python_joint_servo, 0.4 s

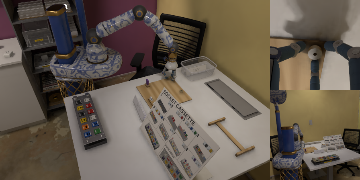R joints -14 59 -15 83 19 40 -13, 599 38 24, 1 0 -100, 100 6 1, 40, tips 0 -28 147, 24 14 146, -24 14 147. Torso joints 525. Base. Camera 489 -1253 962, -10 76 -64, 99 11 -2
arm.servo_j([-0.239, 1.031, -0.256, 1.442, 0.337, 0.704, -0.219])
arm.gripper.move(0.040)
arm.move_thumb(0.000, -0.028, 0.147)
arm.move_index(0.024, 0.014, 0.146)
arm.move_middle(-0.024, 0.014, 0.147)
torso.move(0.525)
base.move(0.000, 0.000, 0.000)

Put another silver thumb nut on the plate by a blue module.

arm.servo_j([-0.238, 1.029, -0.256, 1.443, 0.337, 0.702, -0.220])
arm.gripper.move(0.030)
arm.move_thumb(0.000, -0.023, 0.147)
arm.move_index(0.020, 0.012, 0.146)
arm.move_middle(-0.019, 0.011, 0.147)
